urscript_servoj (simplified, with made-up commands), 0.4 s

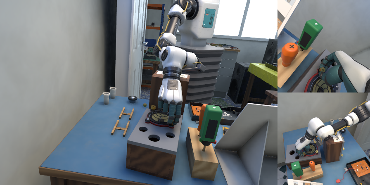R joints 29 36 64 19 -62 20, 536 -576 139, 0 0 -100, 84 -54 0, 6, tips 16 38 123, 24 60 125, 6 59 124, -10 42 58, -21 40 53. Torso joints 440. Base. Camera 986 -962 456, -82 45 -36, 46 89 7
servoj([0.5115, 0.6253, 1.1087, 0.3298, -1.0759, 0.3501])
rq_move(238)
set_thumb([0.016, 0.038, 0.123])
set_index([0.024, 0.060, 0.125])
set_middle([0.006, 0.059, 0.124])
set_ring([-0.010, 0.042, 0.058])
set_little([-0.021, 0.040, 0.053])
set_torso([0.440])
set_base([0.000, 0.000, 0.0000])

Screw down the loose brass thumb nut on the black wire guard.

servoj([0.7336, 0.4425, 0.7949, -0.2644, -1.2856, 1.1618])
rq_move(254)
set_thumb([0.016, 0.049, 0.118])
set_index([0.022, 0.054, 0.123])
set_middle([0.006, 0.054, 0.122])
set_ring([-0.010, 0.043, 0.056])
set_little([-0.021, 0.041, 0.051])
set_base([0.000, 0.000, 0.0001])
